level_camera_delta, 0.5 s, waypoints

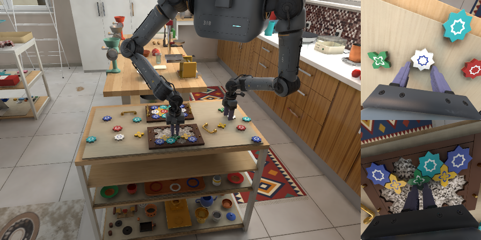R -16 748 1102, 0 100 0, -99 0 -16, 15. L 313 756 1320, 0 100 0, 27 0 -96, 52. Base. Camera 785, 1 51 86, 100 -2 0

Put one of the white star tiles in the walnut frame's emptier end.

R500498500500500500515 L500499500500500500482 B500500500
